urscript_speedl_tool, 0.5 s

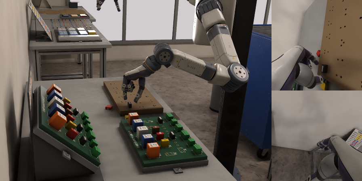R -144 227 1930, 0 100 0, -99 0 17, 96, tips 15 -12 123, 21 106 124, 4 106 125, -13 107 122, -28 104 102. L -2 494 1257, -18 93 -33, 87 -1 -50, 18, tips 15 -23 125, 15 -70 126, 6 -43 74, -10 -40 66, -21 -40 59. Base. Camera 554, 1 35 94, 100 -4 0

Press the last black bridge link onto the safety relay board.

speedl(in_tool([0.000, 0.000, 0.000, 0.00, 0.00, 0.00]), a=5) # right
rq_move(0) # right
set_thumb([0.000, 0.000, 0.000]) # right
set_index([0.000, 0.000, 0.000]) # right
set_middle([0.000, 0.000, 0.000]) # right
set_ring([0.000, 0.000, 0.000]) # right
set_little([0.000, 0.000, 0.000]) # right
speedl(in_tool([-0.004, -0.002, -0.003, -0.21, 0.49, -1.00]), a=5) # left
rq_move(206) # left
set_thumb([0.000, 0.000, 0.000]) # left
set_index([0.000, 0.000, 0.000]) # left
set_middle([0.000, 0.000, 0.000]) # left
set_ring([0.000, 0.000, 0.000]) # left
set_little([0.000, 0.000, 0.000]) # left
set_base([0.000, 0.000, 0.000])
